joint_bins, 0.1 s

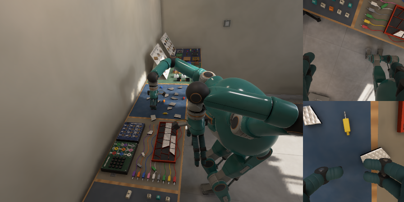R joints 119 83 -79 117 104 -86 -11, 464 -233 63, 0 2 -100, 33 94 2, 30, tips 0 -24 129, 12 23 130, -12 22 131. L joints 51 135 0 104 -44 99 -66, 368 378 267, 0 0 -100, 0 -100 0, 126, tips 0 75 145, 12 -74 147, -12 -74 147. Torso joints 349. Base. Camera 535 865 786, -4 -85 -52, -99 9 -8

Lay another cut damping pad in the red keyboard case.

122 139 128 120 128 128 88 60 128 128 128 128 128 128 128 128 128 128 128 128 128 128 128 128 255 128 128 128 128 128 128 128 128 128 128 128 128 128
